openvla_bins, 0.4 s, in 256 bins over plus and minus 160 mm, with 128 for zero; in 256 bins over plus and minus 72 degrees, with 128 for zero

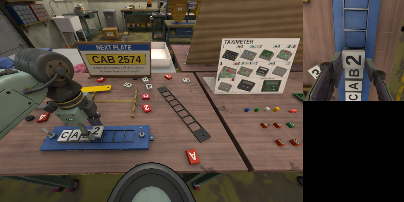R -216 105 389, 0 71 71, 3 71 -71, 46. Base. Head 0 45. Camera 421, 0 -71 -71

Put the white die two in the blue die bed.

126 131 128 128 129 129 74 128 128 128 128 128
